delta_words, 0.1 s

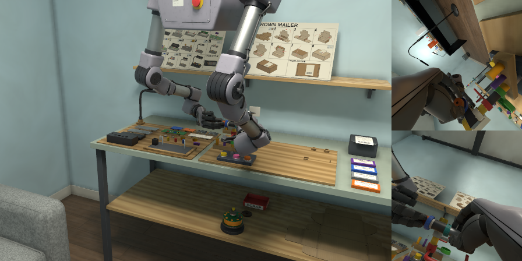R 205 416 1395, 3 44 90, 21 -88 42, 13, tips 15 33 124, 22 61 125, 5 60 125, -12 42 56, -28 40 51. L 126 421 1437, 93 2 -36, 36 -16 92, 15, tips 14 -31 125, 22 -60 125, 5 -62 125, -12 -43 56, -28 -41 50. Base. Camera 1377, 1 30 95, 100 -2 0

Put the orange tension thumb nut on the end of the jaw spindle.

R right 0 tipaway 0 close 13t500511497i499495499m500494497r500500500l500500500 L right 1 tipaway 20 tipright 9 close 15t502487496i499507498m500506498r500500500l500500500 B500500500
